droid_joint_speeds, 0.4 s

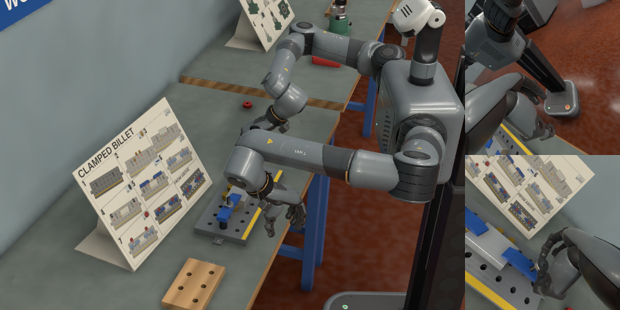R joints 79 55 -68 118 -124 93 -89, 485 -46 963, 0 -1 -100, 97 -24 0, 11, tips 17 27 108, 25 64 110, 6 45 65, -13 42 58. L joints 98 97 -93 107 140 -105 -119, 411 359 1034, 1 0 -100, 86 51 1, 50, tips 16 -13 124, 27 -80 125, 6 -80 124, -16 -80 121. Torso joints 617. Camera 483 1518 2025, 3 -83 -56, -100 -4 -1

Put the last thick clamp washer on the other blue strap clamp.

[-0.01, -0.01, -0.01, -0.02, -0.02, -0.01, 0.00, 1.00, 0.000, 0.000, 0.000, 0.000, 0.000, 0.000, 0.000, 0.000, 0.000, 0.000, 0.000, 0.000, 0.00, 0.01, 0.00, 0.00, 0.00, -0.01, 0.00, 0.47, 0.000, 0.000, 0.000, 0.000, 0.000, 0.000, 0.000, 0.000, 0.000, 0.000, 0.000, 0.000, 0.000]
